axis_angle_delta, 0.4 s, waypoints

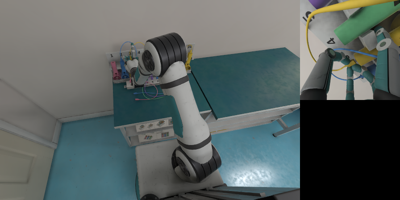R 774 185 194, 99 11 -4, -11 99 -4, 11, tips 0 -13 132, 92 -30 143, 6 12 132, -8 11 133, -90 -29 145. Base. Head -10 56. Camera 13 176 756, 55 -10 -83, -17 -99 0

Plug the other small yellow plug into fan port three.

position: 0.2 0.0 -0.4; rotation: -0.26 -0.90 0.36 0.3; gripper: 0.0; thumb: 0.0 1.1 -0.8; index: -0.3 0.0 0.1; middle: -0.4 -0.9 -0.6; ring: 0.7 -0.9 -0.8
base: 0.0 0.0 0.0
